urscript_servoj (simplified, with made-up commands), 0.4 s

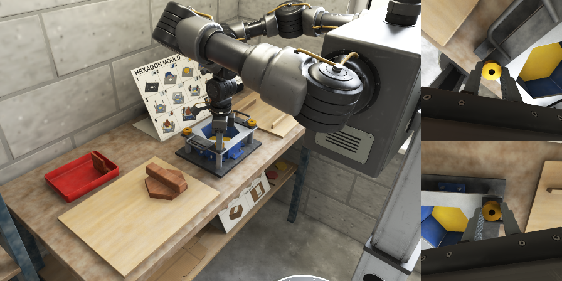R joints 87 4 -109 54 -72 8 -58, 628 -119 121, 1 0 -100, 34 -94 0, 31. L joints 99 4 -127 102 -52 2 42, 468 74 121, 0 0 -100, 60 -80 0, 31. Torso joints 860. Camera -144 808 786, 55 -62 -57, -74 -67 1
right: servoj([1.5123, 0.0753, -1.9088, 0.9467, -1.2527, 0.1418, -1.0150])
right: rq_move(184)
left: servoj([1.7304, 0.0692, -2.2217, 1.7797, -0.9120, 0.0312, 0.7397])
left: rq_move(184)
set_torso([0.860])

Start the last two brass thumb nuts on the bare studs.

right: servoj([1.5089, 0.0785, -1.9073, 0.9574, -1.2500, 0.1386, -0.1071])
right: rq_move(255)
left: servoj([1.7353, 0.0640, -2.2364, 1.7774, -0.8953, 0.0384, -0.1525])
left: rq_move(255)
